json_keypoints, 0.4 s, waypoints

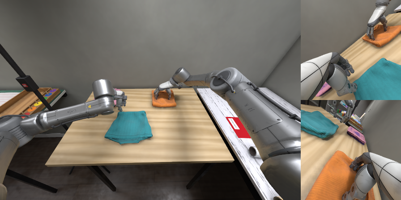R 792 -117 25, 0 0 -100, 21 98 0, 79, tips 11 3 134, 25 98 136, 6 98 135, -11 94 131. L 628 158 94, 0 0 -100, -100 9 0, 30, tips 15 -27 134, 24 -74 135, 6 -73 135, -11 -74 131. Base. Camera 141 -2 559, 76 -2 -65, -3 -100 0
{"right": {"points": [791.2, -116.4, 144.9, 780.9, -164.8, 24.9, 802.2, -68.2, 24.9], "thumb": [10.8, 2.9, 134.2], "index": [24.6, 98.4, 135.8], "middle": [6.5, 97.8, 135.2], "ring": [-11.3, 93.9, 131.3]}, "left": {"points": [628.0, 158.6, 213.6, 603.2, 160.5, 93.5, 653.2, 155.8, 93.6], "thumb": [14.8, -27.3, 133.8], "index": [24.4, -74.1, 135.3], "middle": [6.4, -73.3, 134.9], "ring": [-11.5, -74.2, 131.3]}, "base": [0.0, 0.0, 0.000]}

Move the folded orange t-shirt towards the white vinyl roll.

{"right": {"points": [786.2, -121.6, 140.9, 772.7, -170.2, 21.3, 800.3, -75.2, 20.5], "thumb": [10.2, 3.1, 134.1], "index": [25.3, 98.4, 135.8], "middle": [6.5, 97.4, 135.2], "ring": [-11.4, 93.6, 131.3]}, "left": {"points": [628.0, 158.6, 213.4, 603.4, 160.5, 93.3, 653.4, 155.8, 93.4], "thumb": [15.2, -27.2, 133.8]}, "base": [-0.1, 0.0, 0.000]}
